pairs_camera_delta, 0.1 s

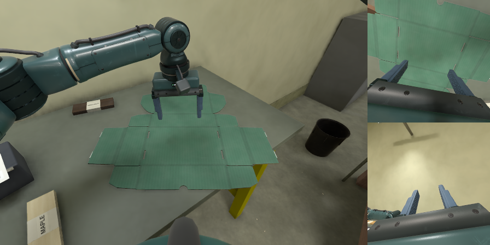R 252 -301 277, -70 -71 11, 69 -63 35, 50. L -12 -25 507, 6 75 66, -100 4 4, 101. Base. Head 0 42. Camera 429, 0 -74 -67

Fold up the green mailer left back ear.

R: position x=+3 y=-37 z=+49 rotation rx=-18.5 ry=-14.0 rz=+15.6 | L: position x=-16 y=-6 z=+15 rotation rx=+0.0 ry=+0.3 rz=-0.4 | base forward=+0 left=+0 turn_left=+0.0
